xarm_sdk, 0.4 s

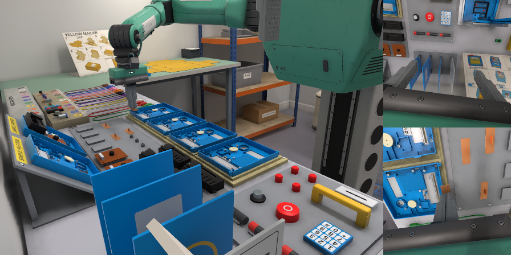R 531 -326 55, 1 -1 -100, 99 14 0, 0. L 545 365 293, 0 0 -100, 0 100 0, 110. Camera 755 533 307, -42 -83 -37, -88 47 -5
right.set_servo_cartesian([531.3, -325.9, 54.9, 179.8, 0.3, 98.1])
right.set_gripper_position(0)
left.set_servo_cartesian([545.2, 365.0, 293.2, -180.0, -0.1, -180.0])
left.set_gripper_position(850)

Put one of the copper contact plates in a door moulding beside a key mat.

right.set_servo_cartesian([444.9, -319.8, 52.7, 179.8, -0.1, 97.2])
left.set_servo_cartesian([545.1, 365.0, 293.0, -180.0, -0.1, -180.0])
